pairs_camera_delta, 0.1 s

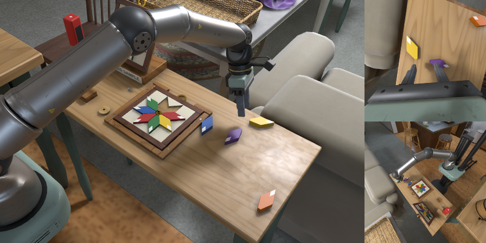R 190 -40 1060, 15 87 46, -40 48 -78, 46. Base. Camera 809, 0 -69 -72

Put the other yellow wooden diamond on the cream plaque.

position x=+47 y=+8 z=+7 rotation rx=+6.5 ry=+8.9 rz=-3.0
